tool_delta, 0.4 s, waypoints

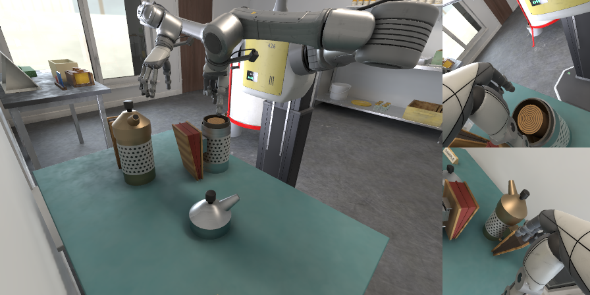R -214 218 840, 0 100 0, -40 0 -92, 103, tips 9 -8 133, 25 111 135, 6 111 135, -11 111 131. L -3 229 714, 0 100 0, 20 0 -98, 67, tips 9 6 134, 17 -108 136, 7 -47 80, -11 -43 71. Camera 461, 2 47 88, 100 -4 0

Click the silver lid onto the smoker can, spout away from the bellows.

R500500500500500500499t500501500i500500501m500500500r500500500 L493529490500500500489t501492500i499509500m500500499r500500500
